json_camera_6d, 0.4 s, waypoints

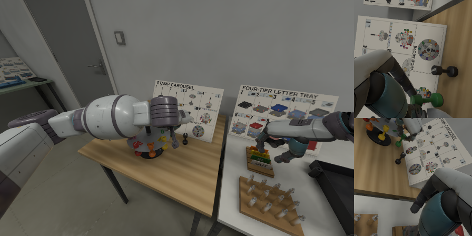R 321 121 405, 9 77 63, -61 -46 65, 16, tips 21 33 153, 23 83 154, 9 55 93. L -19 38 592, -39 34 86, -80 34 -49, 6, tips 22 -39 153, 24 -77 155, 9 -56 78. Base. Head 22 35. Camera 499, 0 -82 -57
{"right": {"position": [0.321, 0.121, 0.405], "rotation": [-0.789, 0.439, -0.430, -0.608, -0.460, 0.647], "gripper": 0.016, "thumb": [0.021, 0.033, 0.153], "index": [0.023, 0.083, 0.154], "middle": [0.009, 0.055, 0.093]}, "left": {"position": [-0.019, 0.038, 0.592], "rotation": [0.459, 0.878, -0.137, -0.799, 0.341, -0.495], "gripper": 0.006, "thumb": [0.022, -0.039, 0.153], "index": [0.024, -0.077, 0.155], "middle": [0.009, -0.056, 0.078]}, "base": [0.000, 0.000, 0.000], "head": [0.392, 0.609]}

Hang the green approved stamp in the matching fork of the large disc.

{"right": {"position": [0.321, 0.121, 0.404], "rotation": [-0.789, 0.439, -0.430, -0.608, -0.460, 0.647], "gripper": 0.016, "thumb": [0.021, 0.033, 0.153], "index": [0.023, 0.083, 0.154], "middle": [0.009, 0.055, 0.092]}, "left": {"position": [-0.040, 0.042, 0.588], "rotation": [0.464, 0.875, -0.139, -0.800, 0.346, -0.490], "gripper": 0.000, "thumb": [0.026, -0.063, 0.145], "index": [0.028, -0.053, 0.146], "middle": [0.009, -0.055, 0.079]}, "base": [0.000, 0.000, 0.000], "head": [0.392, 0.609]}
